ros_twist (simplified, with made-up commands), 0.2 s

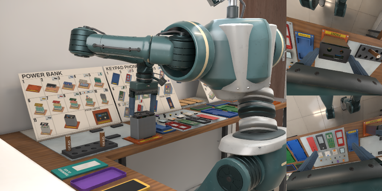R 347 -140 216, 0 0 -100, 0 100 0, 110. L 355 124 112, 9 4 -100, 0 100 4, 95. Base. Camera -625 949 402, 75 -64 -17, -65 -76 -2

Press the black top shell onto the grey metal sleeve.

right_twist: {linear: {x: 0.000, y: 0.000, z: 0.000}, angular: {x: 0.00, y: 0.00, z: 0.00}}
right_gripper: {position: 0.110}
left_twist: {linear: {x: 0.001, y: 0.001, z: -0.015}, angular: {x: 0.00, y: 0.00, z: 0.00}}
left_gripper: {position: 0.085}
cmd_vel: {linear: {x: 0.000, y: 0.000}, angular: {z: 0.00}}
